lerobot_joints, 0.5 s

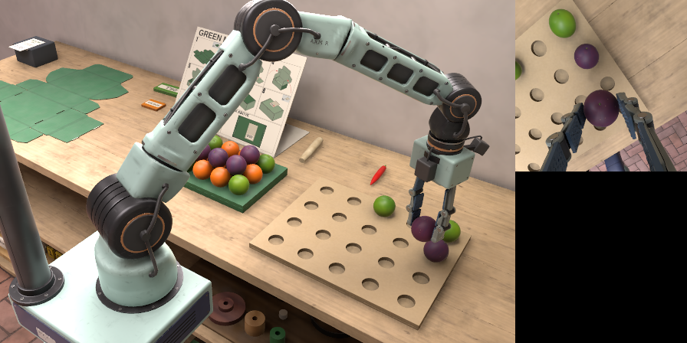R joints 21 40 -28 82 20 63 -30, 473 -357 157, 1 0 -100, -38 -93 0, 51. Torso joints 354. Base. Camera -401 -537 842, 69 46 -56, 56 -83 0
{"j1.pos": 21.1, "j2.pos": 39.8, "j3.pos": -27.6, "j4.pos": 81.8, "j5.pos": 19.6, "j6.pos": 62.8, "j7.pos": -30.0, "grip.pos": 37, "t1.pos": 354.1, "forward.pos": 0.0, "left.pos": 0.0, "turn_left.pos": 0.0}

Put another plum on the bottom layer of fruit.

{"j1.pos": 9.8, "j2.pos": 30.6, "j3.pos": -25.2, "j4.pos": 89.6, "j5.pos": 14.1, "j6.pos": 63.1, "j7.pos": -30.9, "grip.pos": 35, "t1.pos": 354.1, "forward.pos": 0.0, "left.pos": 0.0, "turn_left.pos": 0.0}
